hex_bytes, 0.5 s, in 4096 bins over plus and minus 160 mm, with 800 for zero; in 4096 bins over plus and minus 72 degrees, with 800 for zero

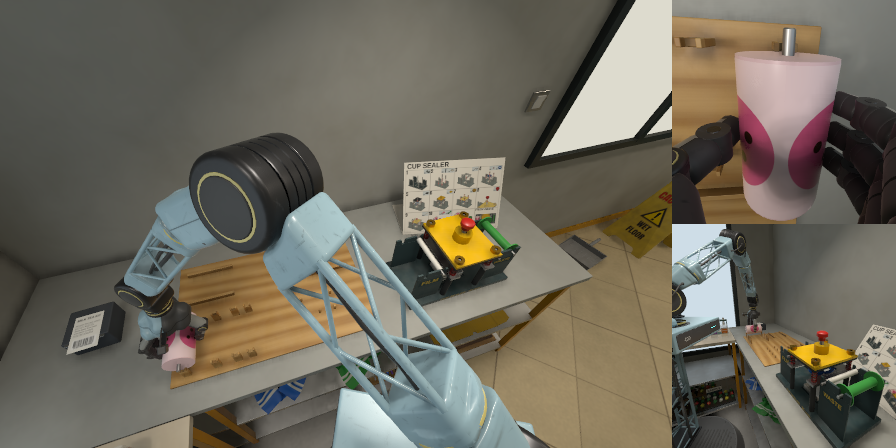R -445 803 323, -11 99 -4, -95 -12 -29, 74, tips 0 -50 176, 30 48 178, 0 48 178, -30 48 178. Base. Head 10 46. Camera 897, 0 72 70, 100 0 0

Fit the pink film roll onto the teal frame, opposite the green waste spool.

7DA3BA5CA87C8017FE9C3800800800800800800800800800800800800800800800800800
